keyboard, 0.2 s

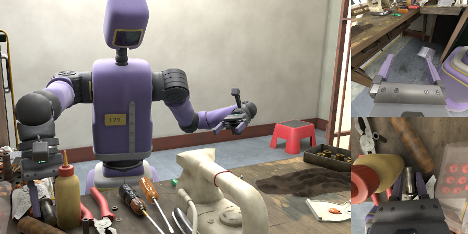R -225 314 603, 19 93 -32, -87 0 -49, 28. L 167 314 1133, -52 19 -83, -80 22 56, 68. Camera 339, 0 23 97, 100 -1 0

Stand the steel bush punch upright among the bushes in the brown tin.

R> d1 f7 s2
